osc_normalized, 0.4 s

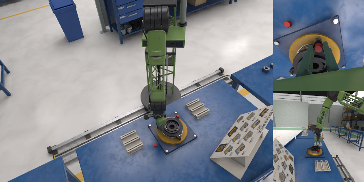R 847 83 77, 0 0 -100, -85 -53 0, 26. Base. Camera 1537 178 1212, -65 -20 -74, -18 98 -10

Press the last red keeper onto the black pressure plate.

[0.001, 0.000, 0.038, 0.000, 0.000, 0.000, 0.43, 0.000, 0.000, 0.000]
